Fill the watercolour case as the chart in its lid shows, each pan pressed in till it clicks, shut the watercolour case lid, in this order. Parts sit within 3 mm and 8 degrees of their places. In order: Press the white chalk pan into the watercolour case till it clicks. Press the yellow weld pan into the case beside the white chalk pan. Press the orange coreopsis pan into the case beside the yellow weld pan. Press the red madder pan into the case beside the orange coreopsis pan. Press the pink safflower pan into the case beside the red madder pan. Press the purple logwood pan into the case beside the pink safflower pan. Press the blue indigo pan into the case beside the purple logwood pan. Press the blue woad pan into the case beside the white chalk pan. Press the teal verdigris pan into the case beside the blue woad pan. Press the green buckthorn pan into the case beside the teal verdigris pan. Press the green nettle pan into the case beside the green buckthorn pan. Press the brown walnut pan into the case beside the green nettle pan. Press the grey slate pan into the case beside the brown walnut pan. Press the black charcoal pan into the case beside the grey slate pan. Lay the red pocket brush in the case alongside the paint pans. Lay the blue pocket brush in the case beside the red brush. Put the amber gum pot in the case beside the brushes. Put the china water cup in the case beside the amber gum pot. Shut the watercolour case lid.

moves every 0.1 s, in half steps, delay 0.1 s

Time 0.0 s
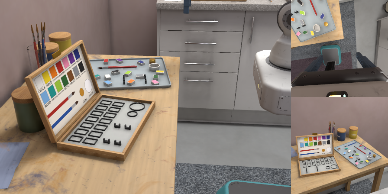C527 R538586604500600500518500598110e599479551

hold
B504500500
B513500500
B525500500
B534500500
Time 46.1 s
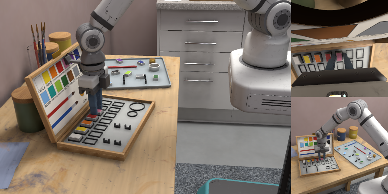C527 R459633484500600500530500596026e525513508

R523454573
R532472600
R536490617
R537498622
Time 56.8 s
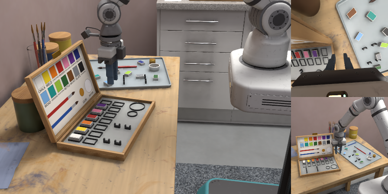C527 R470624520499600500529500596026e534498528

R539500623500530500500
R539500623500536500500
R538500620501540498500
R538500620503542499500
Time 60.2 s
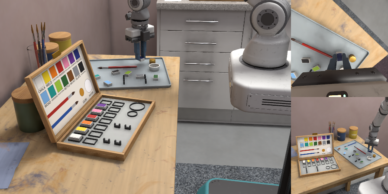C527 R490630587500600500579500561018e541497563

R466480385500458500500
R462494375498452499500
R462500372498452499500
R462500372498452499500
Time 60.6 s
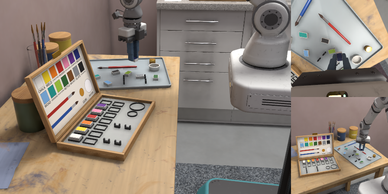C527 R484624564500600500559500581018e541494550

R460500371500456500500
R460500371499468502500
R462502372499482502500
R462502372
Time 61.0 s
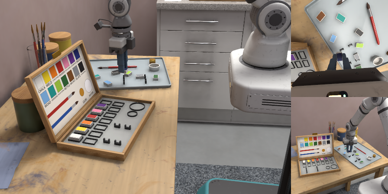C527 R475624537500600501532499595018e537496536

R461502374
R463508385
R470516404
R480526438
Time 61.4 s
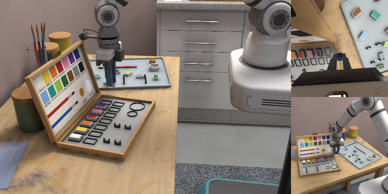C527 R468625510500600501529499596018e532501522

R490530470
R496520491
hold
R500500500
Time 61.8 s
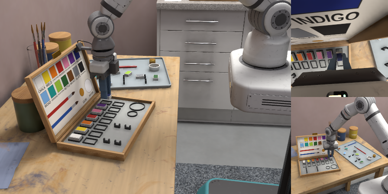C527 R465630501500600500529500596018e528506517

hold
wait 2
R501498503
hold
hold
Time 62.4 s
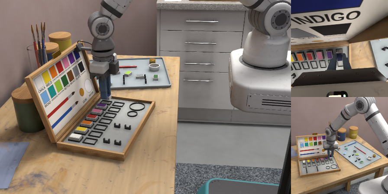C527 R465630501500600500529500596018e528506518

hold
R498510499
R498522499
R498522499
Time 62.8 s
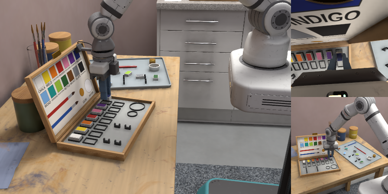C527 R465631501500600500529500596018e528506517

R500518500
R500518500
R500522500
R500532500
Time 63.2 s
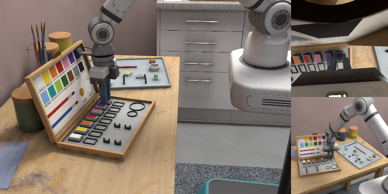C527 R465635501499600500529500596018e526508517

R500540500
R500540500
R500538500
R500522500
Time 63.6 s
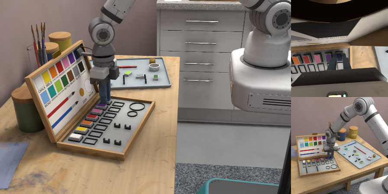C527 R464635501499600500529500596018e525509517

R500506500
R500502500
hold
hold
hold
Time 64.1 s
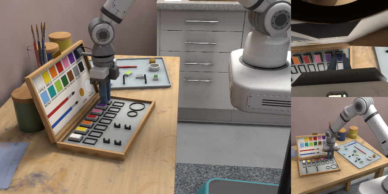C527 R464635501499600500529500596018e526508517

R500502500499500497510
R500502500499500497508
hold
hold
R502498501
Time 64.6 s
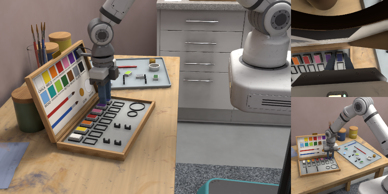C527 R464635501500600500529500596026e526509517

R502484501
R503468502
R515454514
R530448531500502500500
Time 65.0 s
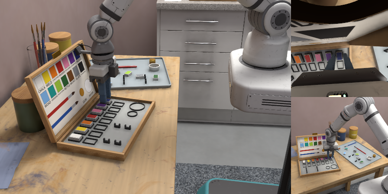C527 R465632502500600500529500596026e527507518

R548460556500518500500
R555482574500538500500
R534496589500552500500
R503500594500560500500
